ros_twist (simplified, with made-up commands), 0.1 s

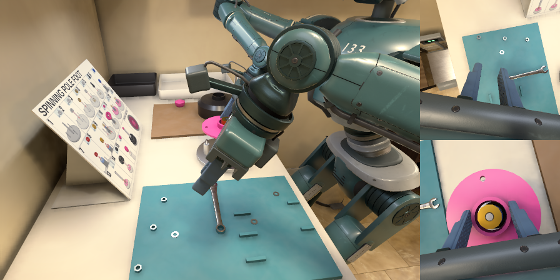R 360 -98 126, 51 -2 -86, -5 -100 0, 57. L 476 289 234, 45 -22 -86, -45 -89 0, 27. Base. Camera 517 580 477, -14 -85 -52, -99 16 0

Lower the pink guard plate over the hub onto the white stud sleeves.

right_twist: {linear: {x: 0.000, y: 0.001, z: -0.092}, angular: {x: 0.00, y: 0.00, z: 0.00}}
right_gripper: {position: 0.047}
left_twist: {linear: {x: 0.000, y: 0.000, z: 0.000}, angular: {x: 0.00, y: 0.00, z: 0.00}}
left_gripper: {position: 0.027}
cmd_vel: {linear: {x: 0.000, y: 0.000}, angular: {z: 0.00}}
